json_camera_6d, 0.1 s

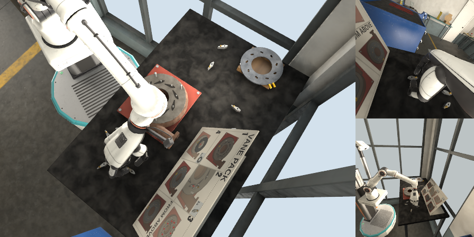R -159 172 845, 7 53 84, -83 50 -25, 9, tips 25 45 155, 25 89 157, 9 61 105, -14 57 94, -31 55 85. Base. Camera 881, 0 -32 -95
{"arm": {"position": [-0.159, 0.172, 0.845], "rotation": [0.556, 0.681, -0.477, -0.828, 0.503, -0.246], "gripper": 0.009, "thumb": [0.025, 0.045, 0.155], "index": [0.025, 0.089, 0.157], "middle": [0.009, 0.061, 0.105], "ring": [-0.014, 0.057, 0.094], "little": [-0.031, 0.055, 0.085]}, "base": [0.000, 0.000, 0.000]}

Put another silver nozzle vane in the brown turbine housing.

{"arm": {"position": [-0.163, 0.179, 0.847], "rotation": [0.546, 0.688, -0.478, -0.835, 0.493, -0.244], "gripper": 0.009, "thumb": [0.025, 0.044, 0.155], "index": [0.025, 0.088, 0.156], "middle": [0.008, 0.062, 0.105], "ring": [-0.014, 0.057, 0.094], "little": [-0.030, 0.055, 0.084]}, "base": [0.000, 0.000, 0.000]}
